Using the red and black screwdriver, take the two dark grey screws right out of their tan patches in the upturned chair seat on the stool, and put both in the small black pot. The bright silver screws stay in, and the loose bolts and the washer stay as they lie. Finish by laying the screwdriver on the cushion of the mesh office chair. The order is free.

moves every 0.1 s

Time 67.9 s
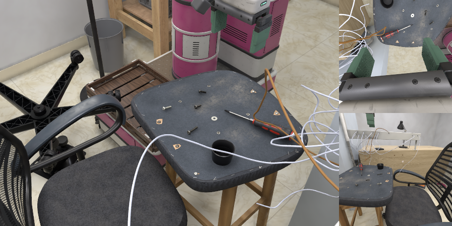C543 R530604414500600500433500574094e529563438

R499499501500500500497
R500501502500498500500
R500504504500495500490
R501509507500489500500
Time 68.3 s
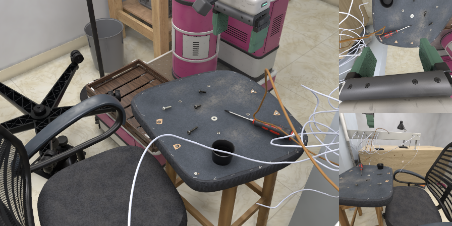C543 R531605415500600500430500571084e529564438

R502515511500483500489
R504522516500476500500
R505529520500469500488
R506534522500464500500
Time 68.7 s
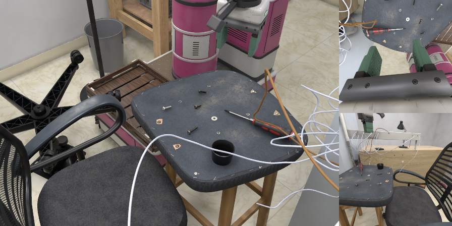C543 R532614420500600500412500547061e530572444

R506536523500462500493
R508537522500460499500
R510538520500460499500
R513538517500460500500
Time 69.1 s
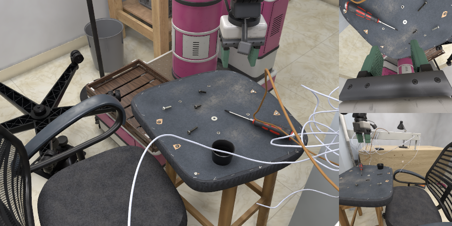C543 R537632430500600500401500487054e533586453

R515538514500460500500
R517539511500460500500
R518539508500462500497
R519537505500466500497
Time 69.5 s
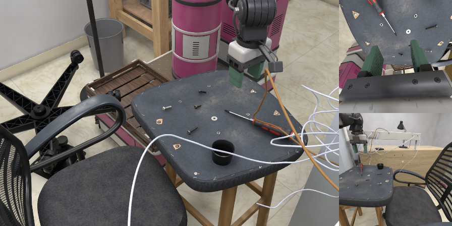C543 R544648433500600500422500438054e539600458

R520534502500471500497
R519531498500478500497
R518529495500485499500
R517523493500491499500
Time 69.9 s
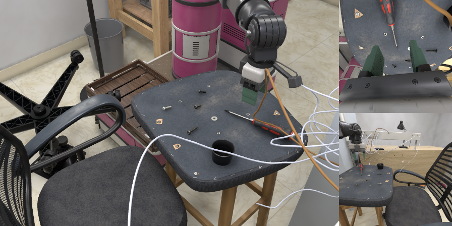C543 R552661432500600500443500418051e546612458

R514518493
R510511493
R506507495
R503503498
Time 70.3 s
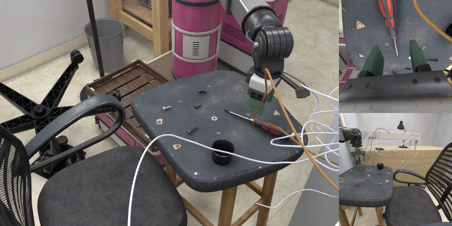C543 R556666430500600500444500417051e551618455

R501500500
hold
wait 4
R498497500
hold
